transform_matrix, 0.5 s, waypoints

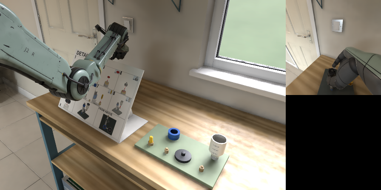R 718 426 194, -13 54 -83, 96 28 3, 23, tips 19 26 148, 20 86 150, 8 52 88, -13 49 78. Camera 85 -442 565, 62 61 -49, 71 -71 2
matrix: -0.249 0.960 -0.130 0.718 0.793 0.279 0.542 0.426 0.557 0.032 -0.830 0.194; gripper: 0.023; thumb: 0.019 0.026 0.148; index: 0.020 0.086 0.150; middle: 0.008 0.052 0.088; ring: -0.013 0.049 0.078

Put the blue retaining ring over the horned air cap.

matrix: -0.249 0.960 -0.130 0.718 0.793 0.279 0.542 0.419 0.557 0.032 -0.830 0.219; gripper: 0.027; thumb: 0.019 0.023 0.148; index: 0.020 0.089 0.150; middle: 0.008 0.053 0.089; ring: -0.013 0.049 0.080
